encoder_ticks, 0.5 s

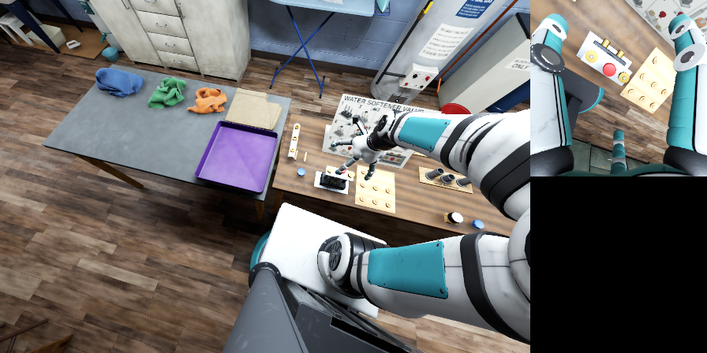R joints -3 -6 140 0 31 103, 442 25 1076, 25 2 -97, -16 -99 -6, 158, tips 0 -90 147, 86 -28 147, 53 73 147, -53 73 147, -86 -28 147. Torso joints 752. Base. Camera -5 209 1674, 37 15 -92, 38 -93 0
2009,1980,3645,2053,2400,3216,158,0,-90,147,86,-28,147,53,73,147,-53,73,147,-86,-28,147,752,0,0,2048

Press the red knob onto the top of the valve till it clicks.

done
